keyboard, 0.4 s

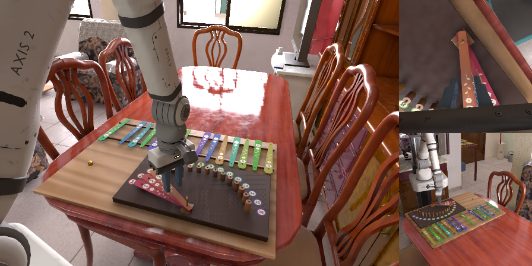R -57 450 486, 0 100 0, -78 0 -62, 27. Base. Camera 513, 2 51 86, 100 -3 0

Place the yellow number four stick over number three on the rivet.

> d40 r34 w60 e13 z3
